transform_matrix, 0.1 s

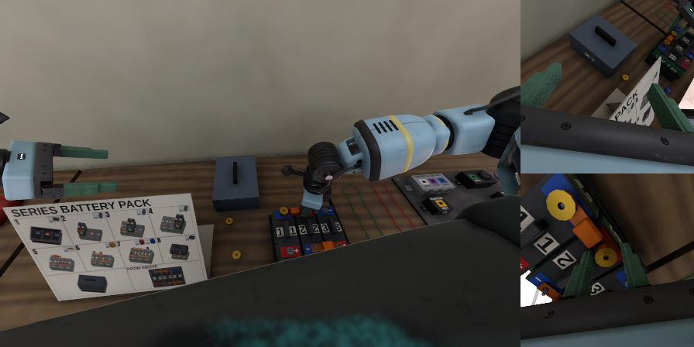R 364 -220 127, 1 0 -100, 87 -50 1, 34. L 446 259 335, 36 -74 -57, -90 -43 -1, 110. Base. Camera 122 -17 614, 64 -14 -75, -22 -98 0
right matrix: 0.499 0.866 0.013 0.364 0.866 -0.499 -0.002 -0.220 0.005 0.012 -1.000 0.127; gripper: 0.034
left matrix: 0.243 -0.902 0.356 0.446 -0.518 -0.431 -0.739 0.259 0.820 -0.005 -0.572 0.335; gripper: 0.110
base: 0.000 0.000 0.000

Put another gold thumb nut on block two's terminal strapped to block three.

right matrix: 0.499 0.866 0.014 0.363 0.866 -0.499 -0.003 -0.220 0.004 0.014 -1.000 0.137; gripper: 0.040
